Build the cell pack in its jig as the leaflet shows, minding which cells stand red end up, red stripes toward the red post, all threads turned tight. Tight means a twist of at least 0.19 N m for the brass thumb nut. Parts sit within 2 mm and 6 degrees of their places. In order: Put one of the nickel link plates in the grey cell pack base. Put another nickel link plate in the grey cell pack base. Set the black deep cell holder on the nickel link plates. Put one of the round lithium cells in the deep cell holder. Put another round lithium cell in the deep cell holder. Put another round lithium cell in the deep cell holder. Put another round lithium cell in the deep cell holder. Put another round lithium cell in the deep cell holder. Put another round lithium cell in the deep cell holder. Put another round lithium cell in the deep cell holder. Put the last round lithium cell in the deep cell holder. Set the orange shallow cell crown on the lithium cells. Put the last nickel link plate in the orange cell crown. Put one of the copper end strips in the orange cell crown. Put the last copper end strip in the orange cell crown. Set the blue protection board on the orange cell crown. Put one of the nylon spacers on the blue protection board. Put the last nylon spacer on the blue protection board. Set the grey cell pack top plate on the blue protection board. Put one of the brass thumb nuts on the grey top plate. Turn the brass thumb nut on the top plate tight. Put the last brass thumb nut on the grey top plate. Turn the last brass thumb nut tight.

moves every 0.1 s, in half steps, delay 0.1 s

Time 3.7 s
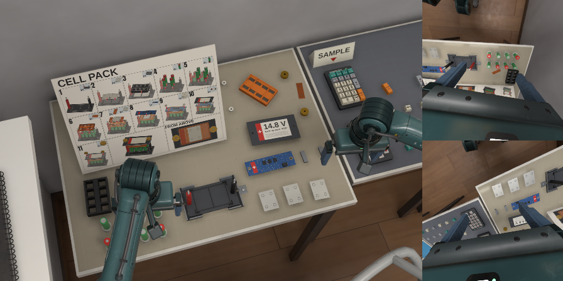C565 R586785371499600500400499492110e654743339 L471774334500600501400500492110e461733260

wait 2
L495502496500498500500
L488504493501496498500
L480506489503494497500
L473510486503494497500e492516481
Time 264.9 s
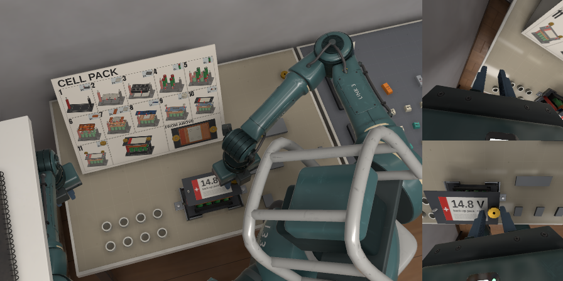C565 R519816369500600499587501550032e574743418 L413812357501600500587499550026e433750284

R500500500500500500468
hold
hold
hold
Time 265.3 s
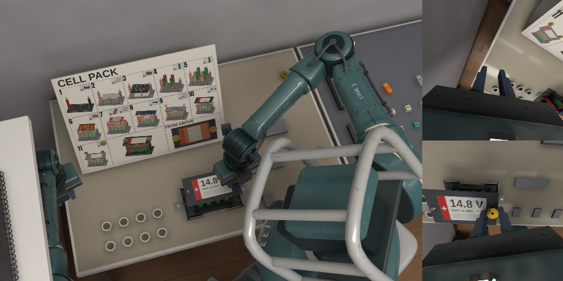C565 R520816369500600499586500551024e574743418 L413812357501600500587499550026e433750284

hold
hold
R495500496500506503500
R495500496500534503500
R495500496499566502500
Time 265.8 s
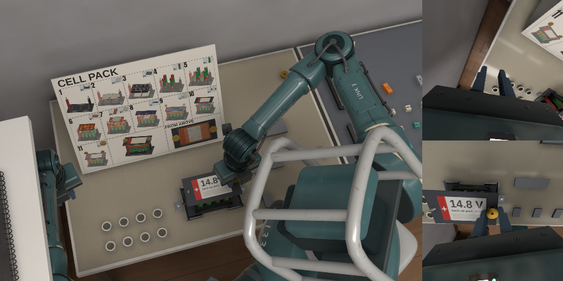C565 R520816369500600500591500542024e574743418 L413812357501600500587499550026e433750284

R495500496499582502500e503512500
R494500498499580502500
R496500499499550502500
hold
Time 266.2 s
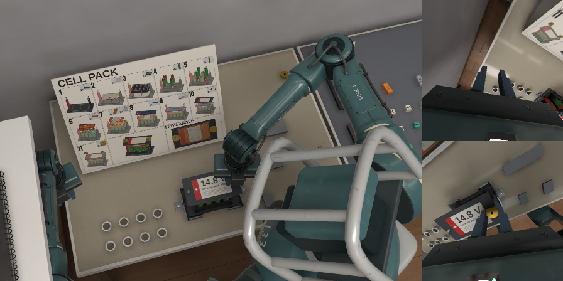C565 R519816368500600499600500494023e575745418 L413812357501600500587499550026e433750284

R497500500
hold
R497500500499502502510
hold
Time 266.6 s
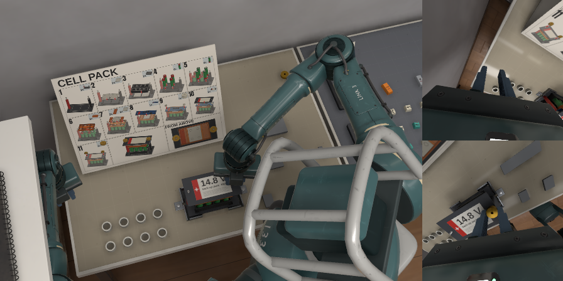C565 R519816369499600499600501493028e575746418 L413812357501600501587499550026e433750284

R500500500500502500500
R500500500
hold
R502500504
R502500507500494500500
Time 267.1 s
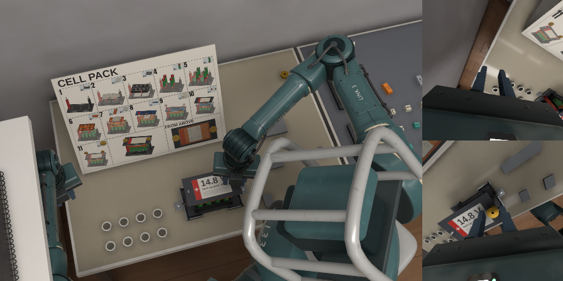C565 R519816369499600499600501492033e576746418 L413812357501600500587499550026e433750284

R502500507500458500500e503488503
R500500503500428500500
R500500500502444501500
hold
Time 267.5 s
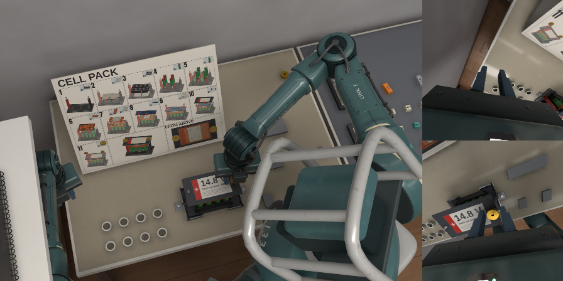C565 R519816370499600499597501525033e576744418 L413812357501600500587499550026e433750284

hold
R500500500500500500468
hold
hold
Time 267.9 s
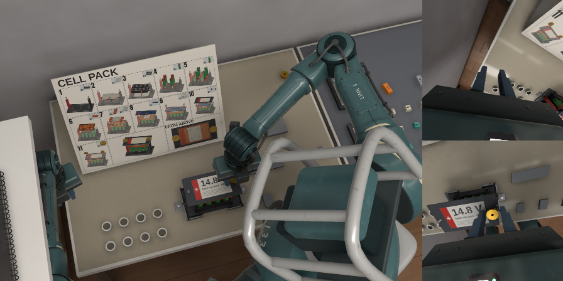C565 R520816370499600499596501530028e576744418 L413812357501600501587499550026e433750284

hold
R500500500500502500500
R500500500500510500500
R500500500500518500500
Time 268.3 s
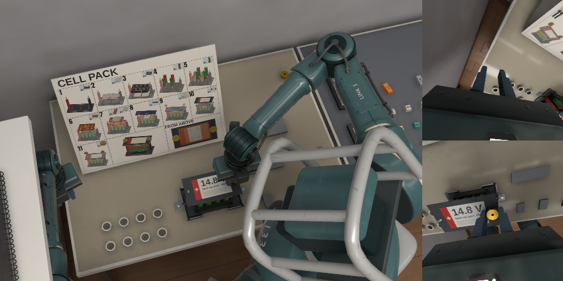C565 R520816370499600499596501528024e576744418 L413812357501600500587499550026e433750284

R499500502500514500500
hold
hold
R500500500500512500500
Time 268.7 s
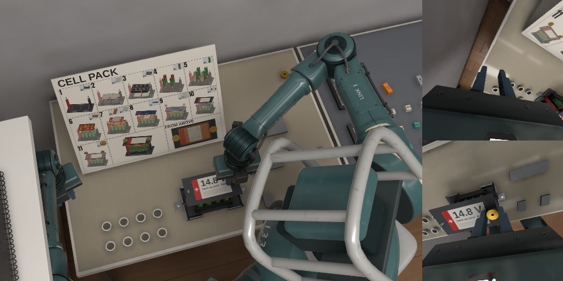C565 R520816370499600499598501521024e576744418 L413812357501600501587499550026e433750284

R500500500500522500500
R500500500500516500500
hold
R500500500500502500500
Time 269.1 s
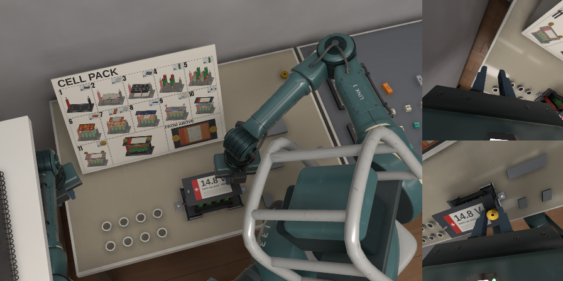C565 R520816370499600499599501511024e576745418 L413812357501600500587499550026e433750284

hold
hold
R500500500500500500510
R500500500500500500509
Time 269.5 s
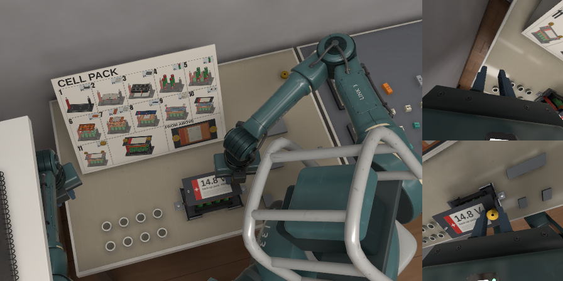C565 R520816370499600499599501510025e576745418 L413812357501600500587499550026e433750284

hold
hold
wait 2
R500488500
R502474501
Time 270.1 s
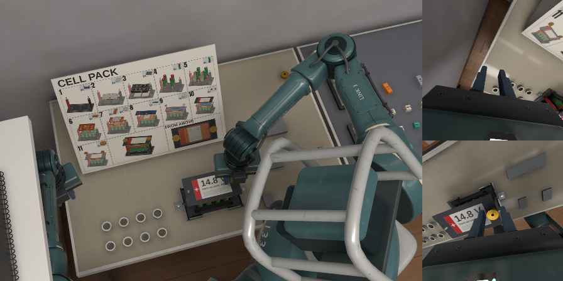C565 R520816370499600499599501510033e576744418 L413812357501600500587499550026e433750284

R506458515500504500500e516468505
R515452533498508499508
R529476560498514499500
R538506583500520500500
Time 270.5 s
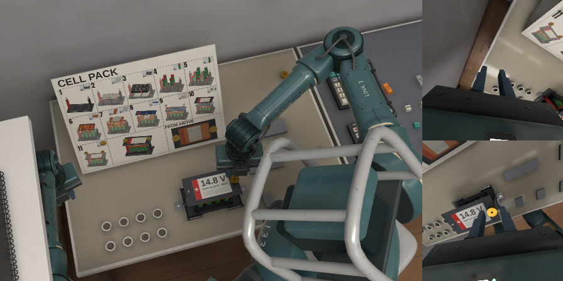C565 R522807375499600499600501506039e584739420 L413812357501600501587499550026e433750284

R544522592500524500500
R544526595500524500500
R544528592500522500500
R545528593501522498500
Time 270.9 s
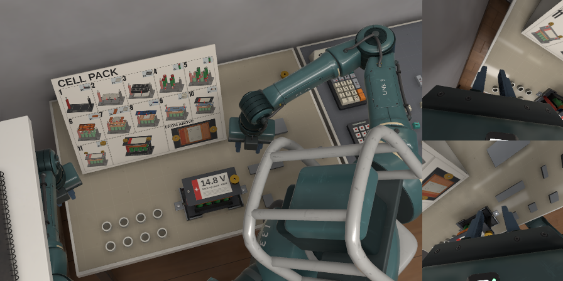C565 R531812394499600499599501489041e603741419 L413812357501600501587499550026e433750284

R545526593501522498500
R542526594500522500500
R544526595500522500500e536498491
R544526592500522500500
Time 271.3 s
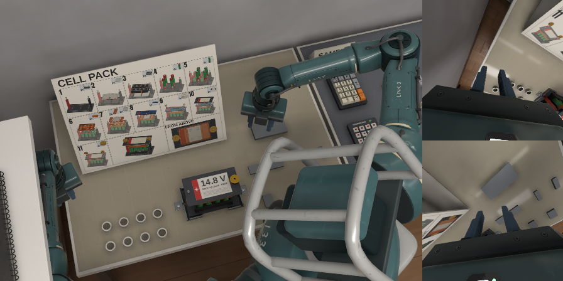C565 R540818415499600498596500473041e614741417 L413812357501600501587499550026e433750284

R541524592501522498500
R542526591501524498500
R544526592500524500500
R544526592500522500500
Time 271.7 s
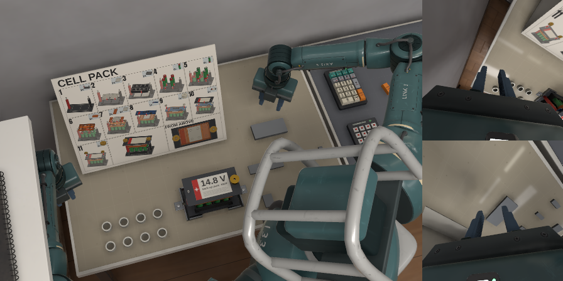C565 R549823435499600498590500457041e617743416 L413812357501600501587499550026e433750284

R542526594501522498500
R544526592501522498500
R539524586503520500500
R533520573503518500500
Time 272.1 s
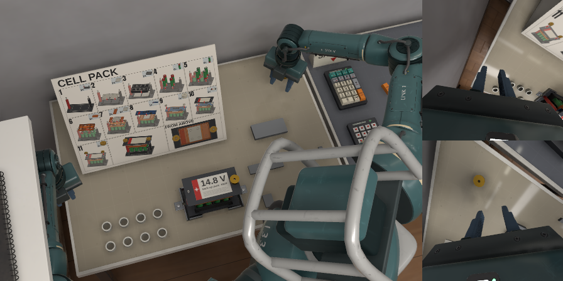C565 R558829455500600498582499442041e615746416 L413812357501600501587499550026e433750284

R524514550500512500500
R515508533500508500500
R507504516
hold
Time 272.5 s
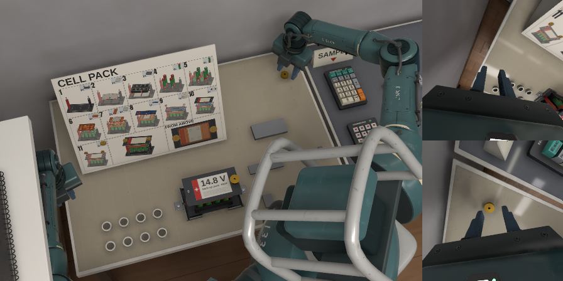C565 R563832465499600498577500436041e612748417 L413812357501600500587499550026e433750284

hold
hold
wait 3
R497504500
R495512503500502500500
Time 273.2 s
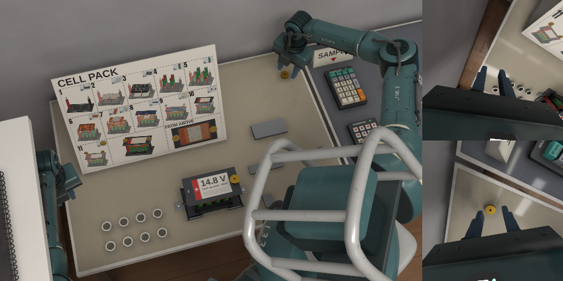C565 R563832465499600499577500436041e612748417 L413812357501600500587499550026e433750284

R493522502
R495524503
R496520502
R500514500
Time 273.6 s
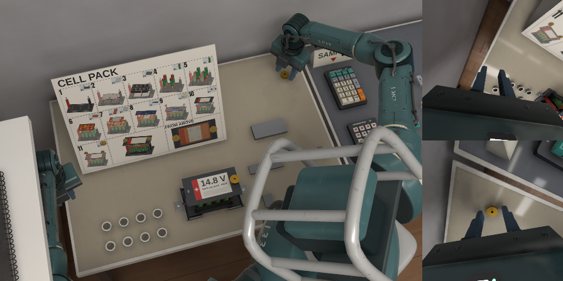C565 R561836466499600499576500435041e609750417 L413812357501600500587499550026e433750284

hold
R500502500
R500500500502500501479e497490503
Re497490503
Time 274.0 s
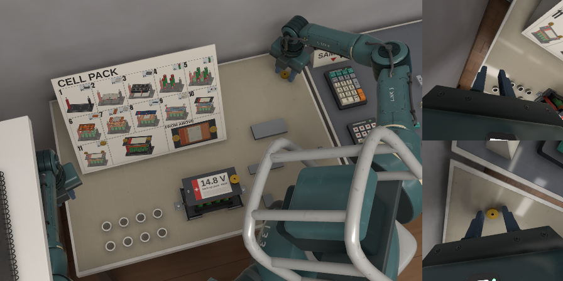C565 R562838466499600499576500435040e609750417 L413812357501600500587499550026e433750284

R500498500500500500500
hold
hold
hold
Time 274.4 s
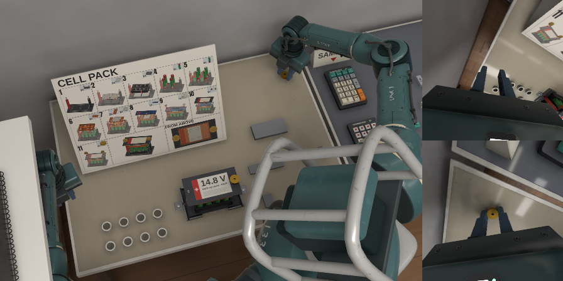C565 R562837466499600499576500435024e609749417 L413812357501600500587499550026e433750284

R500500500500500500493
R500500500500500500504
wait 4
R498488499
R497474495500498500500
R488458480500488500500
R479452460500474500500
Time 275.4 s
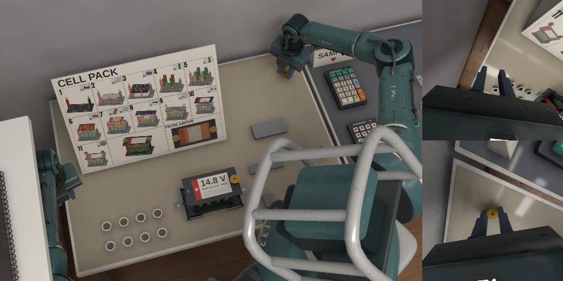C565 R561832464499600499578500438024e611747417 L413812357501600500587499550026e433750284

R469462444500466500500
R463476431498464499500
R461486427498464499500
R460486426499462502500
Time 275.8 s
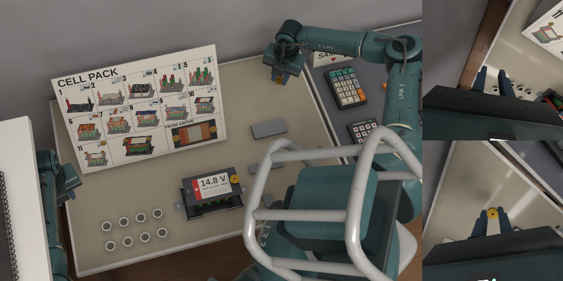C565 R553826450500600499592500461024e614743417 L413812357501600500587499550026e433750284

R461486427499462502500
R460484426499462502500
R458486425500462500500
R458486428500462500500
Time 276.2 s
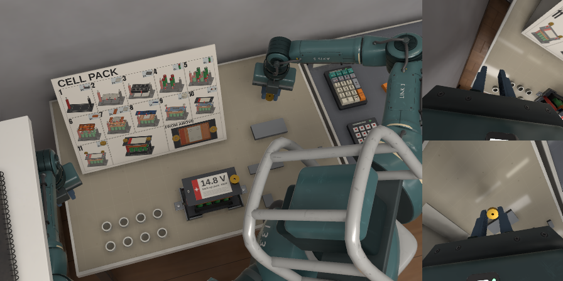C565 R545823434500600500599500489024e614743417 L413812357501600500587499550026e433750284

R457486429497462500500
R456484431497462500500
R454484429500462500500e461490510
R453486428500462500500
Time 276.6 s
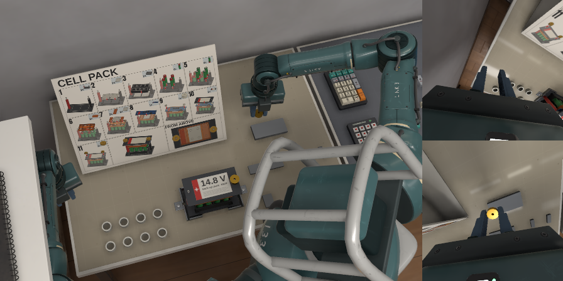C565 R535820418500600499598500517024e607742419 L413812357501600500587499550026e433750284

R453486431500464500500
R452484432499464502500
R449484433499462502500
R449486433500462500500
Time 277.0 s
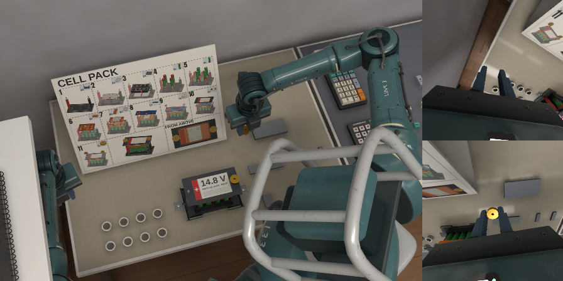C565 R525816403500600499590501544024e596741420 L413812357501600501587499550026e432750284

R448486434500462500500
R446486436500462500500
R446484436499462502500e427490492
R446484436499464502500
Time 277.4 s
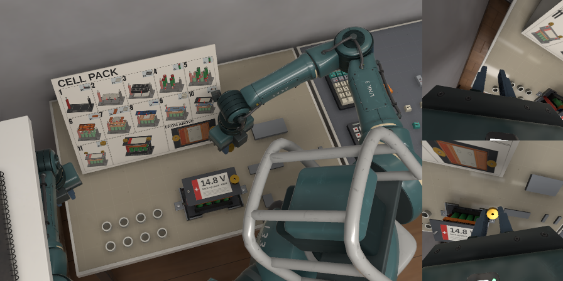C565 R514813389500600499573501568024e581740419 L413812357501600500587499550026e433750284

R444486436500464500500
R442486438500462500500
R444486439499462502500
R445486437499462502500
